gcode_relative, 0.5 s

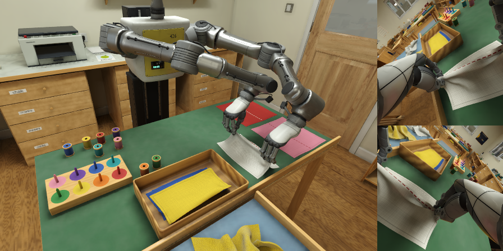R 539 119 825, 0 0 -100, 0 -100 0, 0, tips 17 41 133, 26 51 135, 6 51 135, -11 51 131. L 741 122 828, 0 0 -100, 0 100 0, 0, tips 19 -52 132, 24 -67 133, 6 -58 138, -11 -58 131. Base. Camera 1088 -484 1360, -70 47 -55, 54 84 4

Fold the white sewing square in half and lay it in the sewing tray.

T1 G91 G1 X-0.2 Y0.3 Z14.9
T2 G91 G1 X0.3 Y-0.3 Z13.5
